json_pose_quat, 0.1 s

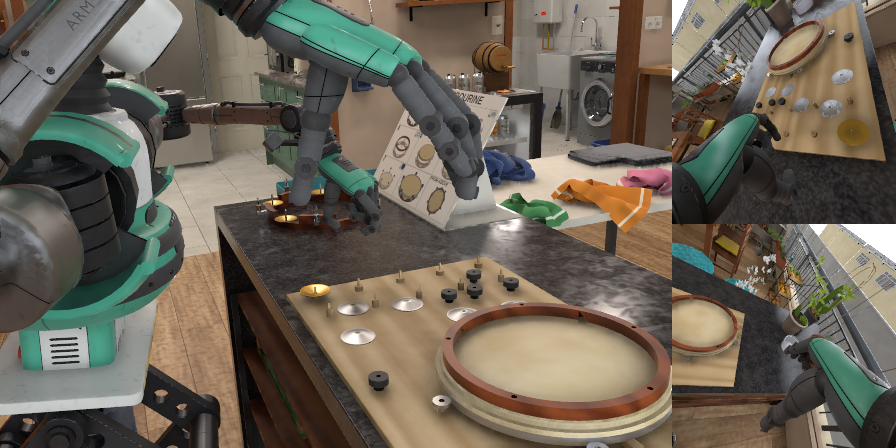R 303 -394 328, 5 -2 -100, 96 -29 5, 96, tips 15 -12 123, 21 106 124, 4 106 125, -13 107 122, -28 104 102. L 396 204 88, 0 -1 -100, -68 74 0, 31, tips 16 -15 108, 16 -79 109, 6 -44 74, -10 -40 66, -21 -39 60. Base. Camera 193 -840 444, 16 94 -30, 98 -19 -6
{"right": {"position": [0.303, -0.394, 0.328], "rotation": [0.021, 0.802, 0.596, 0.014], "gripper": 0.096, "thumb": [0.015, -0.012, 0.123], "index": [0.021, 0.106, 0.124], "middle": [0.004, 0.106, 0.125], "ring": [-0.013, 0.107, 0.122], "little": [-0.028, 0.104, 0.102]}, "left": {"position": [0.396, 0.204, 0.088], "rotation": [0.003, 0.363, -0.932, 0.002], "gripper": 0.031, "thumb": [0.016, -0.015, 0.108], "index": [0.016, -0.079, 0.109], "middle": [0.006, -0.044, 0.074], "ring": [-0.010, -0.040, 0.066], "little": [-0.021, -0.039, 0.060]}, "base": [0.000, 0.000, 0.000]}

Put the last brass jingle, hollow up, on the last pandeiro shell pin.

{"right": {"position": [0.302, -0.394, 0.328]}, "left": {"position": [0.362, 0.185, 0.086], "rotation": [0.003, 0.289, -0.957, 0.001], "index": [0.015, -0.079, 0.109], "middle": [0.006, -0.044, 0.073]}}
